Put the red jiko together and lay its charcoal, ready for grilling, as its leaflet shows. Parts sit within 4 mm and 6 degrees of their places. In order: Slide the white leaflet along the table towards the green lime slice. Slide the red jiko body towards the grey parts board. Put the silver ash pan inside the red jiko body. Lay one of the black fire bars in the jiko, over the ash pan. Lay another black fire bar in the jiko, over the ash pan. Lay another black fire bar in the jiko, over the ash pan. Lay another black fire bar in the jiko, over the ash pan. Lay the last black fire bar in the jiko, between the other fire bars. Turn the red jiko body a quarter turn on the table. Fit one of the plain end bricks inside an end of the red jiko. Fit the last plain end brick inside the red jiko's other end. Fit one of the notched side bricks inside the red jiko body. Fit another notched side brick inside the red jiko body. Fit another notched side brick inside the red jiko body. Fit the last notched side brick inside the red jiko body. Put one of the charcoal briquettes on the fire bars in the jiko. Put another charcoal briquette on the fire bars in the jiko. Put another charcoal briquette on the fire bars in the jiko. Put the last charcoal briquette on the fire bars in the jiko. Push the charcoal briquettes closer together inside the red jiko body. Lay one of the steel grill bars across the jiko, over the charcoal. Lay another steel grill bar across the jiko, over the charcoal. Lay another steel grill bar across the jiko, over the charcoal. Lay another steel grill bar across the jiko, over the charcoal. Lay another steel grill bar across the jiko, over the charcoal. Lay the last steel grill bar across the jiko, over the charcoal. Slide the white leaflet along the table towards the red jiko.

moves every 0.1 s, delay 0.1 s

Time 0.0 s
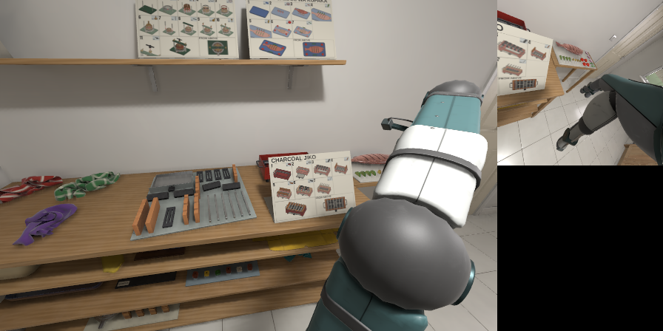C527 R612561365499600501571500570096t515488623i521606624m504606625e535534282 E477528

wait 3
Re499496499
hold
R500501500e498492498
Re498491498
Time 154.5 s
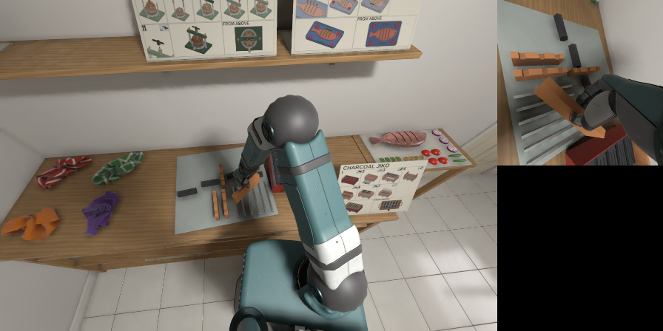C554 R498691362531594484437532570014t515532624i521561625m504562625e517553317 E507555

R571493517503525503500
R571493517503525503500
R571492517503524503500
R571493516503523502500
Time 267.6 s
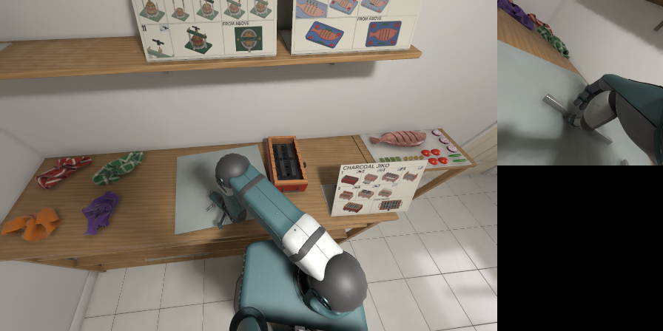C554 R452726357472591531439458567022t516528624i521565625m504565625e488601323 E507555

R501484501498500498500t499500500
R506476500496500494500
R508482506489500486500
R507493513483500480500
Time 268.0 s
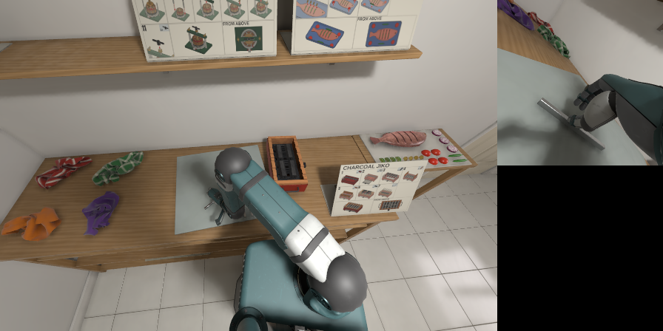C554 R452719358477593527436464568022t515528624i521565625m504565625e489594322 E507555

R506498515482499479500
R506499512485499483500
R504499507491499490500
hold
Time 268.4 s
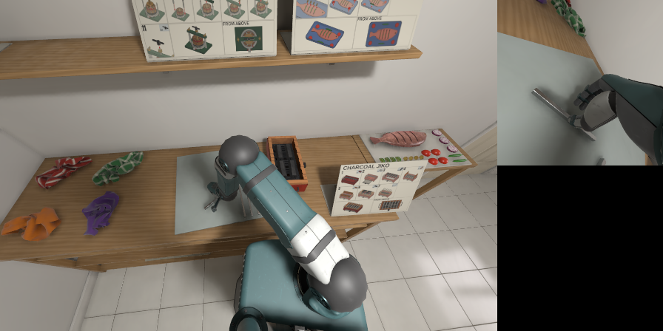C554 R456719362502600505431498572022t515528624i521565625m504565625e493583322 E507555

R501499500
hold
R501502500
R501511500
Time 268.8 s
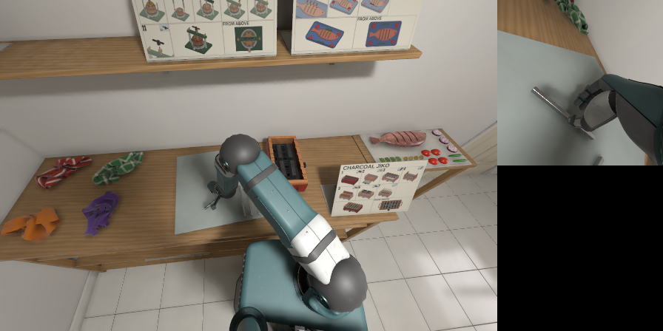C554 R456719362504600504431500572022t515528624i521565625m504565625e493582322 E507555

R501520500500499499500
R501522501
R501517501
R501509500
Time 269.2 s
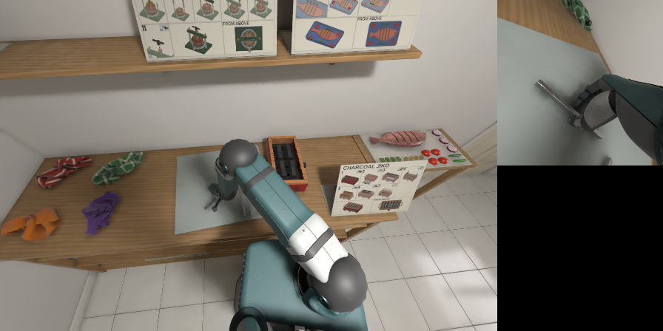C554 R456726362505600504430501571022t515528624i521565625m504565625e493587323 E507555

R500503499
hold
R500500500
Rt500505500i500496500m500496500
hold
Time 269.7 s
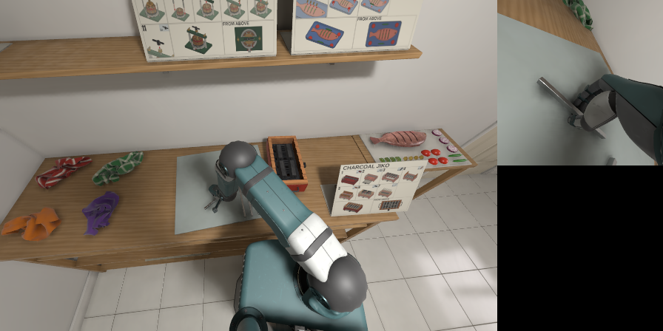C554 R456727362505600504430500572022t515528624i521565625m504565625e492590324 E507555

Ri500495500m500496500
Rt500504500i500495500m500496500
Rt500504500i500495500m500496500
Ri500495500m500495500
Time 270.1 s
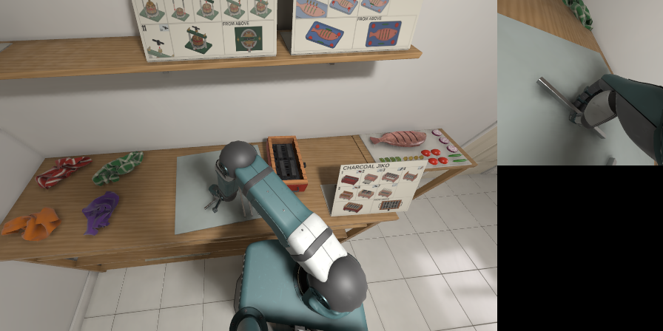C554 R456727362505600504430500572010t516534624i521559625m504560625e492590324 E507555

Rt500504500i500495500m500495500
Rt500499500i500499500m500498500
Rt500504498i499497498m500500499
Rt501510496i499494497m500499498
Rt501513496i499492497m500497498
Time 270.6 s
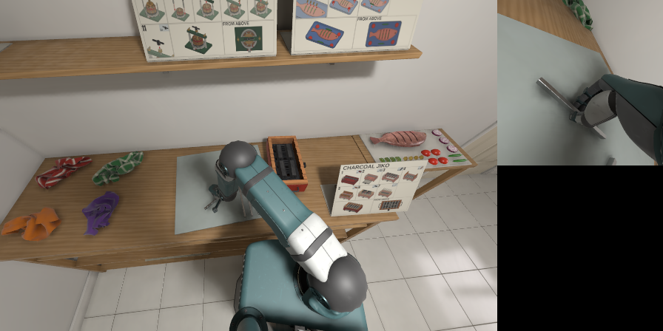C554 R456727362505600504430500572006t515535624i521556625m504557625e492590324 E507555

hold
hold
R500486500
R501470502
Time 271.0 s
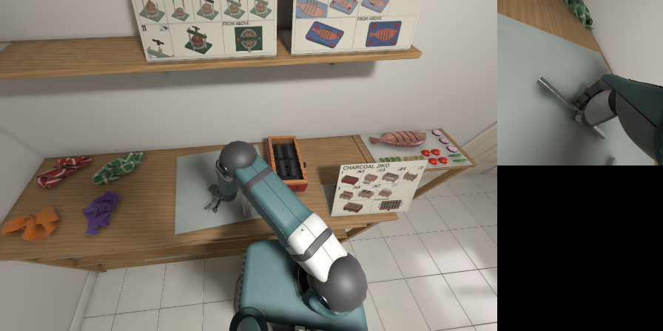C554 R456727362505600504430500572005t515537624i521556625m504557625e492590324 E507555

R506456508501502500500
R513451516500504500500
R524460531500508500500
R533473544500511500500
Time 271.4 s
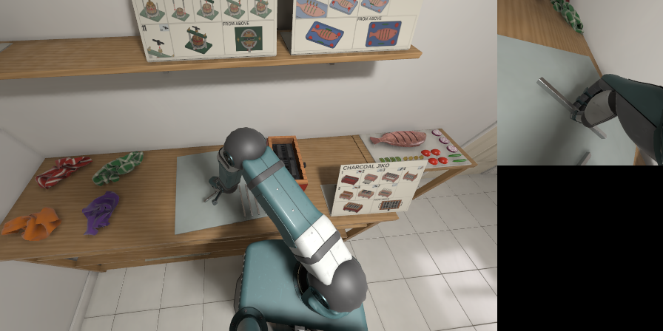C554 R459710367505600504433500574004t515537624i521556625m504557625e497576322 E507555

R539481550500512500500
R541482552500512500500
R542482551500511500500
R543483551500511500500
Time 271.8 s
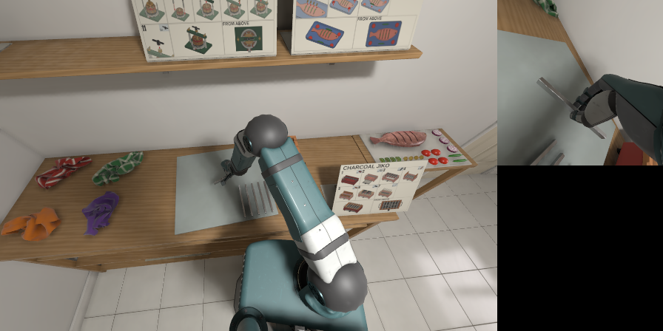C554 R475702386505600503446500584004t515537624i521556625m504557625e508571326 E507555

R545484548500511500500
R549485545500511500500
R553486540501511500500
R556488538501511500500
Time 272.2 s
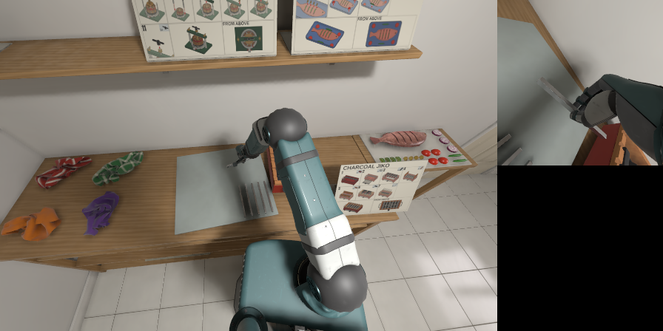C554 R493696405506600502461500592004t515537624i521556625m504557625e519571331 E507555

R557489536500511500500
R557489536500511500500
R557488535500510500500
R557488535501510500500
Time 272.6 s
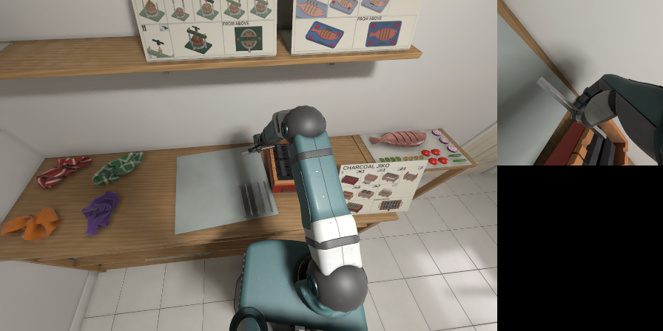C554 R515692420506600501476500597004t515537624i521556625m504557625e531572335 E507555

R556488536501510500500
R556489535500509500500
R555489535500509500500
R552491532500508500500
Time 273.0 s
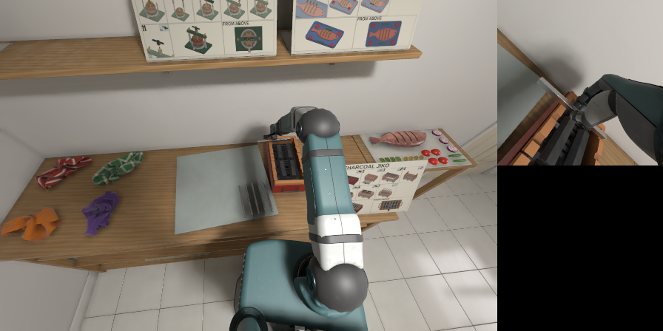C554 R538687434506600500489501599004t515537624i521556625m504557625e542576338 E507555

R537504522501505500500
R521517512501503499500
R507516504
R502506501
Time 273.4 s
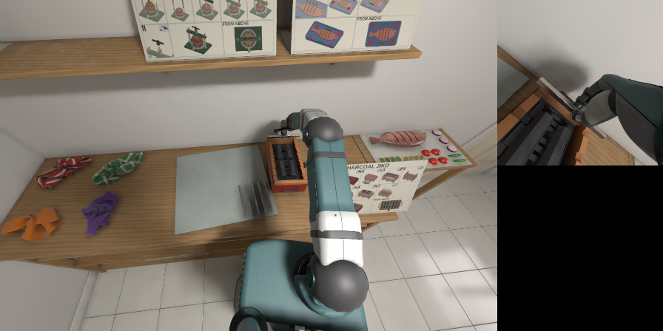C554 R550690443506600499496501600004t515537624i521556625m504557625e548586341 E507555

hold
hold
hold
R500500500500500500500
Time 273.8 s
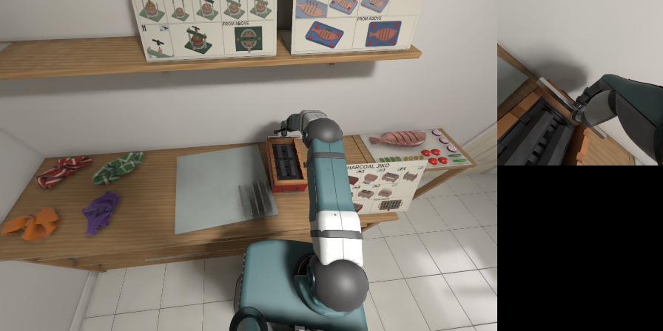C554 R551691443506600500496500600004t515537624i521556625m504557625e549587342 E507555

R500504500t500510497
R500512499498500500500
R500516499
R500515500498499500500
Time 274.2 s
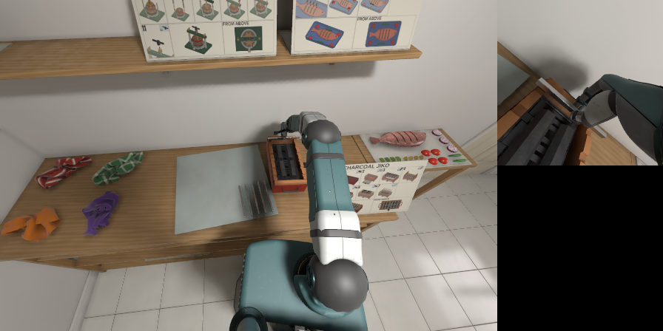C554 R551694443506600498496502600005t515537624i521556625m504557625e549589343 E507555

R500511500
R500509500
R500506500
hold
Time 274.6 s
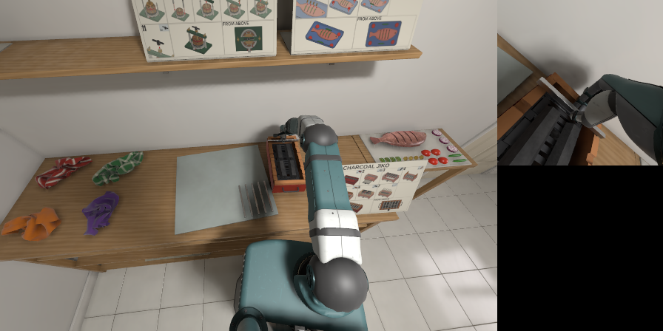C554 R551699443507600497495503600005t515537624i521556625m504557625e549594344 E507555

hold
R501501499500500500500t501508498i500494498m500497499
Rt500503499i500498499m500499499
Rt500499500i500501500m500501500
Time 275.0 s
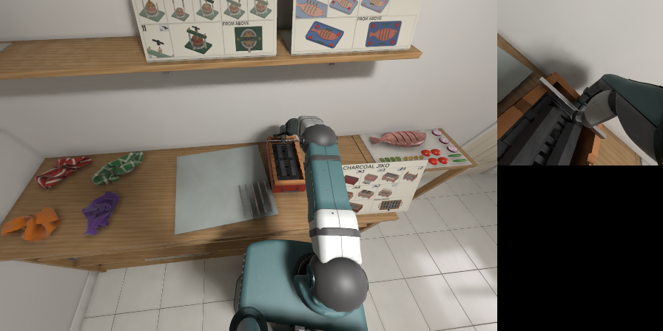C554 R551699443507600498496503600005t515536624i521556625m504557625e549594344 E507555

Rt500497500i500503500m500504500
Rt500496500i500504500m500505500
R500500500
Ri500504500
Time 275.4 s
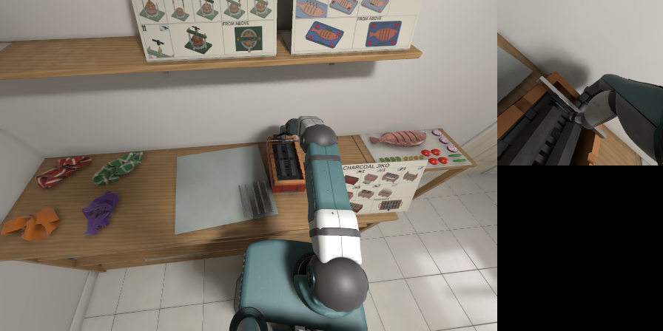C554 R551699442507600497496503600012t515533624i521560625m504561625e549594344 E507555

R500492500t500499500
R500479500
R507471495498502500500t500499500
R517470486495504501500
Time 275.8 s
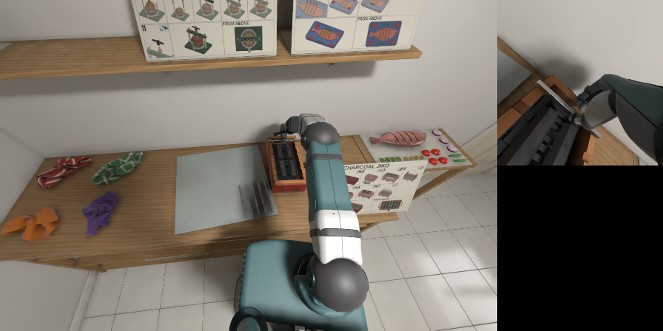C554 R551694442507600497496503600016t515532624i521563625m504562625e549591343 E507555

R530482476490507502500
R539498469487510503500
R546510464485512504500
R548513463484512504500
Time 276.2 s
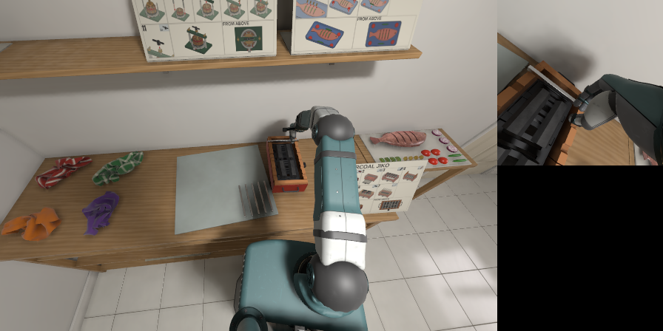C554 R563689431502599483506517598016t515531624i521563625m504562625e554582340 E507555

R548513462484513504500
R548513462485513504500
R543520466487512504500
R534531474490509503500
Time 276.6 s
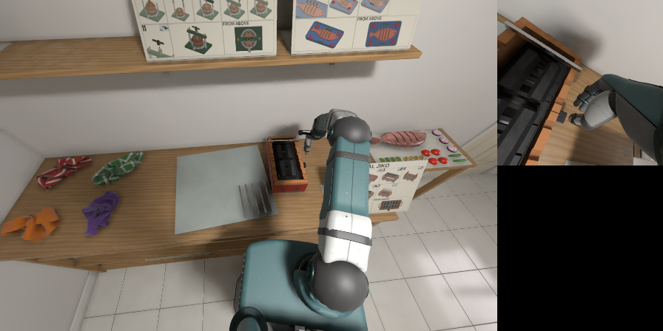C554 R582694415492593463522537590016t515531624i521563625m504562625e564583338 E507555

R521538484493506502500
R510536493
R503525498
R500511500
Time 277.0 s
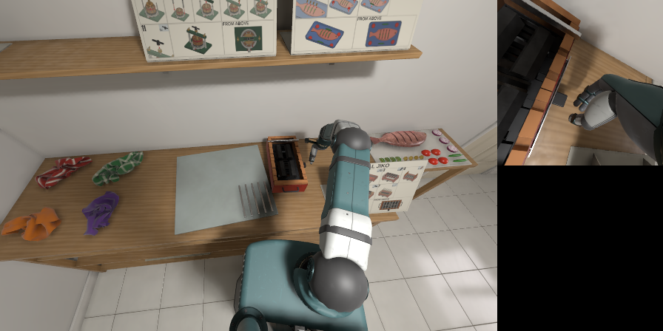C554 R589708409486589457527546585016t515531624i521563625m504562625e570593339 E507555

hold
R500500500500500500500
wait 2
R500504500
R500511500
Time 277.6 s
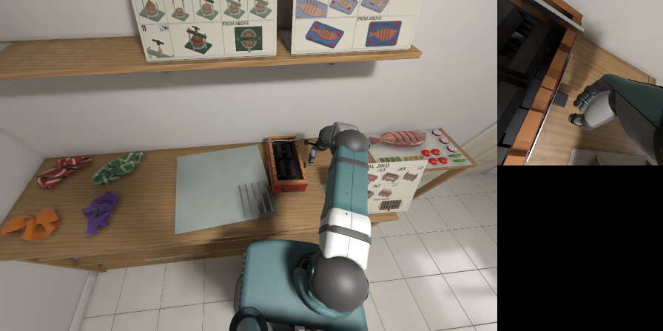C554 R589710409486589457527546585016t515531624i521563625m504562625e571596340 E507555

R499516500
R499518499
R497513500
R494507499500499500500
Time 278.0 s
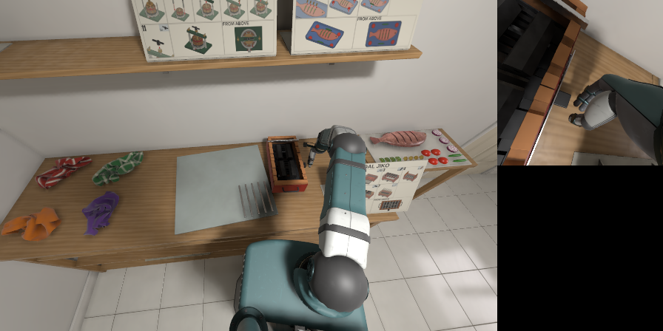C554 R589715409486589457527546585016t515531624i521563625m504562625e571600341 E507555

R491501500501498500500
R490500499500498500500
R494496499500499500500
R499490500
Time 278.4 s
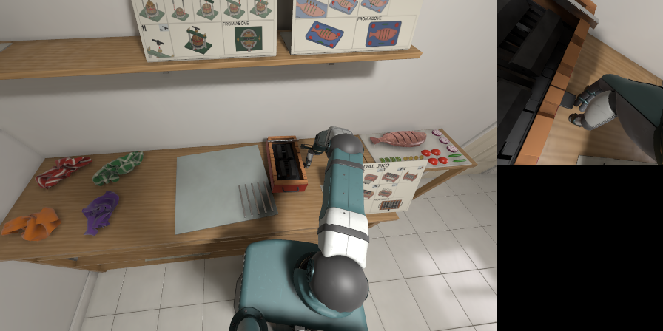C554 R586717409487589457525545585016t515531624i521563625m504562625e569601341 E507555

R501484500
R501481500i500499500
R500484500
R500492500
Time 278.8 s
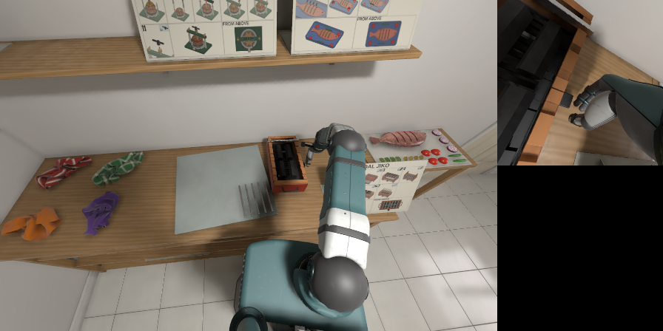C554 R586712409487589457525545586016t515531624i521563625m504562625e569596341 E507555

hold
hold
R500498500t500498500i500502500m500502501
R500485500t500497500i500503500m500503501
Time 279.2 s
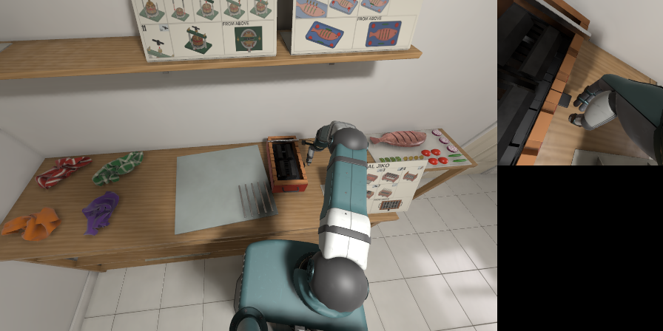C554 R586710409487589457525545585016t515531624i521563625m504562625e569594340 E507555

R499469499
R495453497501499500500
R486448493503498499500
R467462484506495498500
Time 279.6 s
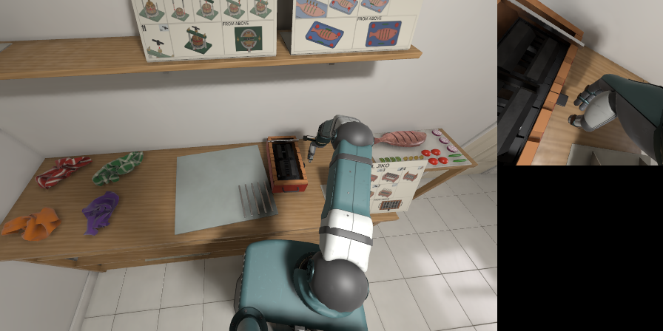C554 R585699409488589457525545586022t515528624i521565625m504565626e568585338 E507555

R449483475509492498500
R440499470511490498500
R438504470512489498500
R437506469512488499500
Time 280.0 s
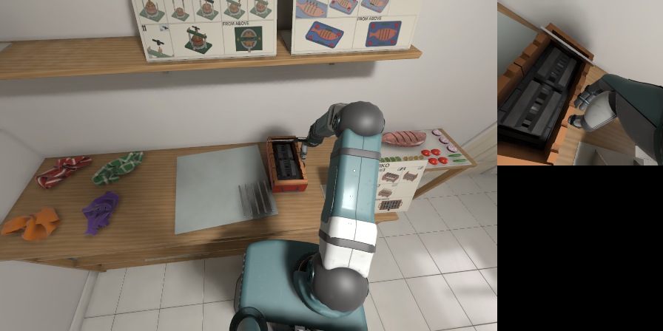C554 R568689401494594468517533593022t515528624i521565625m504565626e558565331 E507555

R436507469512488499500
R436507469512487500500
R436507468512486500500
R437508466513486501500
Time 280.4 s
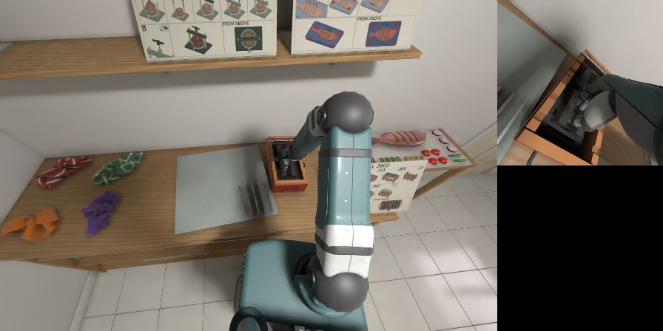C554 R543692389500599485501515599022t515528624i521566625m504565626e546558327 E507555

R439509464515486502500
R442511460517486504500
R445513455519485505500
R447514452521485506500
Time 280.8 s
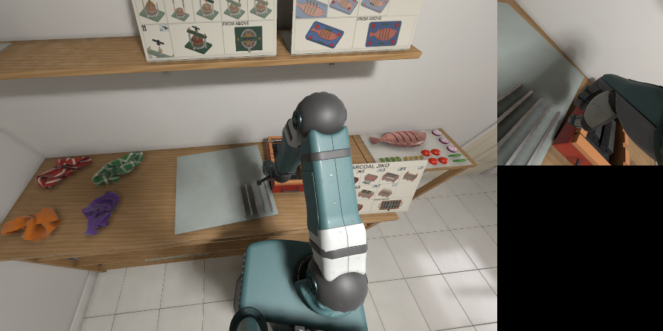C554 R519695375499600506480494598022t515528624i521566625m504565626e532558327 E507555

R450516451521484508500
R456525457518486508500
R465534465514488507500
R479540479508493505500
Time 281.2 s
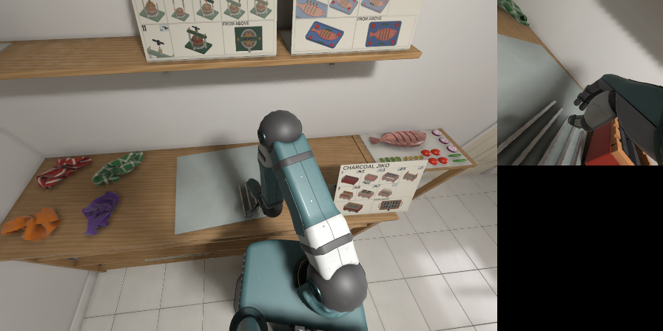C554 R500702357487594532463466586022t515528624i521566625m504565626e515575332 E507555

R491538491
R497524498
hold
R499501500
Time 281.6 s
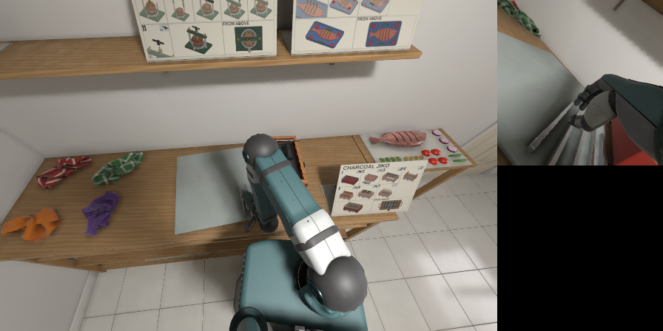C554 R494715352481591538459458581022t515528624i521566625m504565626e507595335 E507555

R500500500
R500502500
R501510500
R501519501
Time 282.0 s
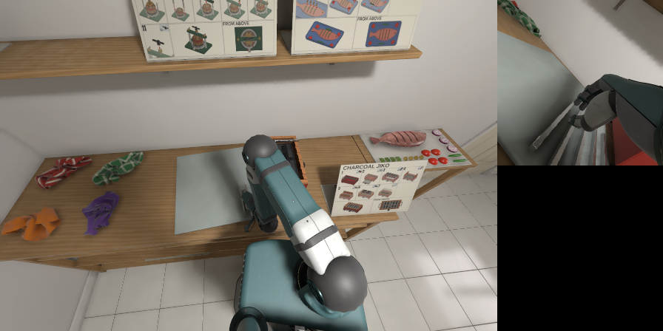C554 R494716352481591537459458581022t515528624i521566625m504565626e507596335 E507555

R501522501
R501519500
R501513500
R498507500
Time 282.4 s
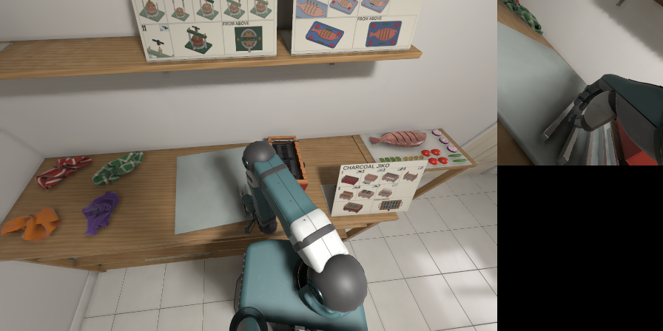C554 R494724352481591537459458581022t515528624i521566625m504565626e507604336 E507555

R489503498500497500500
R478501496500494500500
R471500497500493500500
R469500498500493500500
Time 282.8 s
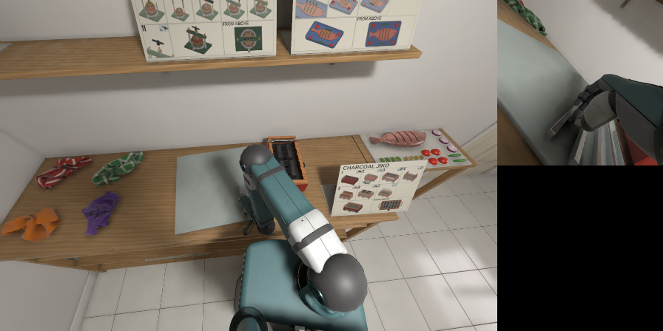C554 R490726351479591537456458579021t514529624i521566625m504565626e503605334 E507555

R470500501500493500500t501499501
R470500503500494500500
R470500506500495500500t502499501
R470500508500495500500
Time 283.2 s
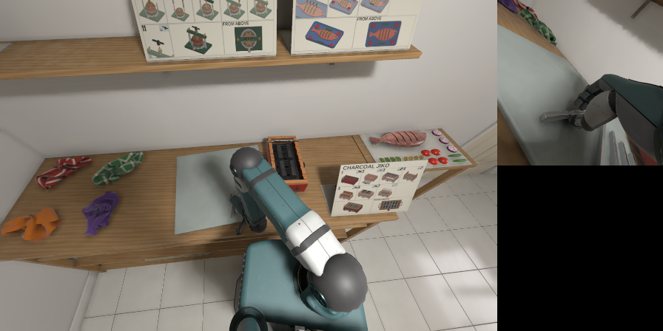C554 R477726352476591535448458575021t514529624i521566625m504565626e497603330 E507555

R471500511500496501500
R472501513500497501500
R474501516500498500500t501499500
R476500517500498500500
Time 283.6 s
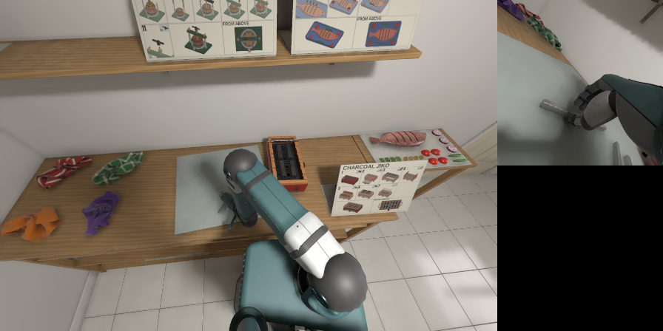C554 R466725356474591533445458572021t515529625i521566625m504565626e493602327 E507555

R482499515t501498500
R489496510
R498486503499500499500
R504477499497500496500
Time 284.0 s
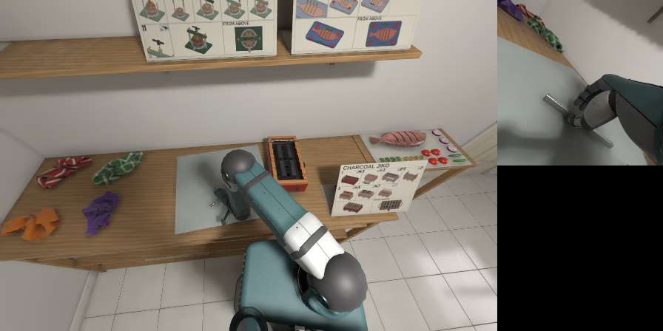C554 R458725362474591533443458571023t516527625i521566625m504565626e492601326 E507555

R508481504489500488500t499501500
R509491511481500481500
R508497514479500479500
R507499512483499483500
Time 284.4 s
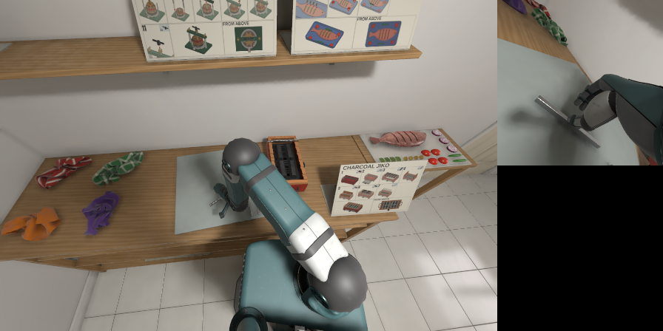C554 R461719363488597519438477575023t516528625i521566625m504565626e495587325 E507555

R505499507490499490500
R502499503496500496500
hold
hold
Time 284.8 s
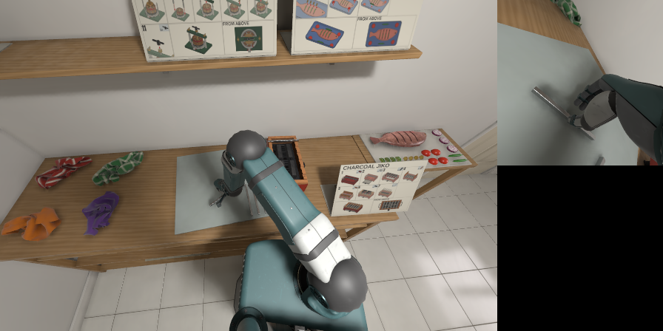C554 R463719366503600503436500577022t515528625i521566625m504565626e497581325 E507555

R502511500
R502521501501499499500
R502523501
R501517500
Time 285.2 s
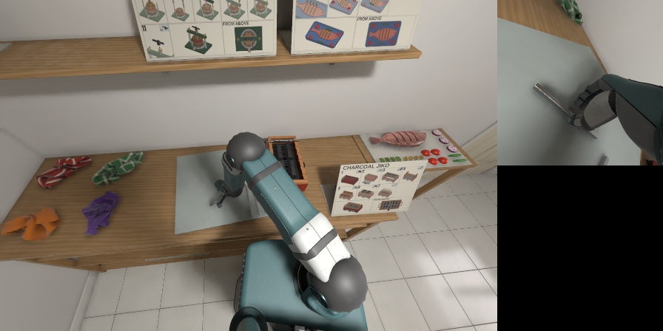C554 R464723366504600503436500577022t515528625i521566625m504565626e497585326 E507555

R500509499
hold
R500500500
hold
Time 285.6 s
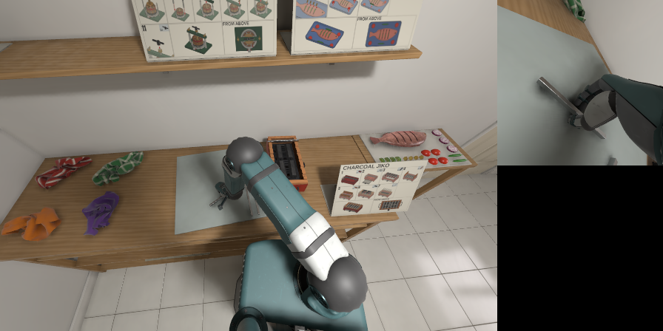C554 R464727366504600504435500576022t515528625i521565625m504565626e496589327 E507555

Rt500506500i500495500m500494500
hold
Rt500506500i500494500m500494500
Rt500506500i500494500m500494500
Rt500506500i500494500m500494500
